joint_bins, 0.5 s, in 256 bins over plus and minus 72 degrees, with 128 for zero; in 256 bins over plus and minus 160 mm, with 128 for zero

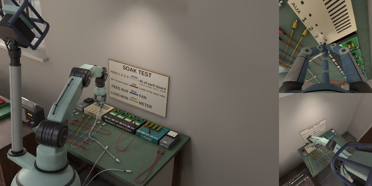R joints -23 52 54 -4 66 84, 596 255 107, 1 0 -100, 50 -87 0, 2, tips 0 -8 146, 9 4 147, -8 4 146. Torso joints 262. Base. Camera -763 -1003 1131, 74 51 -45, 58 -82 3

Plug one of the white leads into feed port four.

128 127 127 128 129 128 0 128 128 128 128 128 128 128 128 128 128 128 128 128
